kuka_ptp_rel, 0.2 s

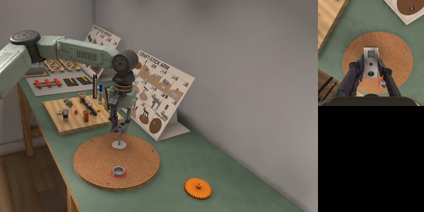R joints -42 105 82 113 73 92 85, 648 -123 80, 0 1 -100, 39 -92 -1, 34. Torso joints 608. Base. Camera 82 -665 560, 74 51 -44, 61 -78 13

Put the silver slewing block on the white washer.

PTP_REL {A1 0.61, A2 -0.85, A3 1.27, A4 0.37, A5 1.20, A6 -0.96, A7 -0.14}
GRIP(24.1)
